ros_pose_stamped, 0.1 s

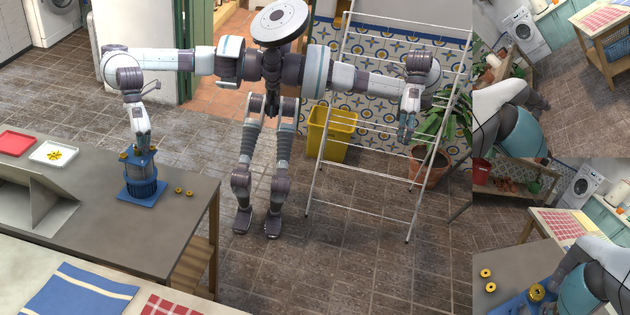R 687 -393 209, -1 0 -100, 91 41 -1, 10, tips 22 36 153, 24 79 154, 9 55 93. L 417 526 258, 0 0 -100, -100 0 0, 119, tips 21 14 152, 30 -130 154, 6 -130 154. Base. Camera 1956 128 1253, -77 -11 -63, -17 98 4
right_pose: {position: {x: 0.6866, y: -0.3934, z: 0.2086}, orientation: {x: -0.542, y: -0.840, z: 0.002, w: 0.003}}
right_gripper: {position: 0.0097}
right_thumb: {thumb_x: 0.0222, thumb_y: 0.0365, thumb_z: 0.1534}
right_index: {index_x: 0.0235, index_y: 0.0786, index_z: 0.1544}
right_middle: {middle_x: 0.0086, middle_y: 0.0546, middle_z: 0.0927}
left_pose: {position: {x: 0.4173, y: 0.5261, z: 0.2577}, orientation: {x: -0.707, y: 0.707, z: 0.000, w: 0.000}}
left_gripper: {position: 0.1190}
left_thumb: {thumb_x: 0.0214, thumb_y: 0.0135, thumb_z: 0.1519}
left_index: {index_x: 0.0299, index_y: -0.1296, index_z: 0.1536}
left_middle: {middle_x: 0.0058, middle_y: -0.1301, middle_z: 0.1545}
base: {forward: 0.0000, left: 0.0000, turn_left: 0.000}

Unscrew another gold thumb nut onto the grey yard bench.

right_pose: {position: {x: 0.6683, y: -0.3840, z: 0.2101}, orientation: {x: -0.541, y: -0.841, z: 0.001, w: 0.000}}
right_gripper: {position: 0.0073}
right_thumb: {thumb_x: 0.0205, thumb_y: 0.0384, thumb_z: 0.1529}
right_index: {index_x: 0.0234, index_y: 0.0785, index_z: 0.1542}
right_middle: {middle_x: 0.0086, middle_y: 0.0545, middle_z: 0.0927}
left_pose: {position: {x: 0.4158, y: 0.5273, z: 0.2583}, orientation: {x: -0.707, y: 0.707, z: 0.000, w: 0.000}}
base: {forward: 0.0006, left: 0.0000, turn_left: 0.000}
